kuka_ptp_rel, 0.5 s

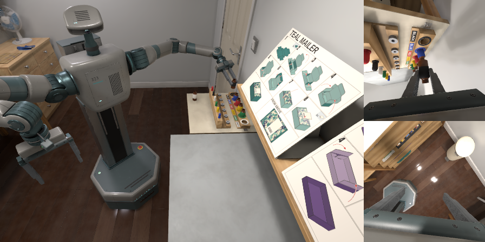R joints -25 120 31 127 -66 76 -132, 436 -372 236, 0 0 -100, 0 -100 0, 128. L joints 110 116 -110 87 131 -48 111, 423 766 141, 83 -21 -52, 30 95 10, 32. Torso joints 648. Base. Camera 1061 -334 856, -55 51 -66, 68 73 0

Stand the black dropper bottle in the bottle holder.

R: PTP_REL {A1 0.01, A2 -0.05, A3 -0.03, A4 0.00, A5 -0.03, A6 0.01, A7 -0.03}
L: PTP_REL {A1 8.37, A2 0.09, A3 -11.89, A4 -6.88, A5 7.25, A6 1.78, A7 -6.86}
L: GRIP(21.7)
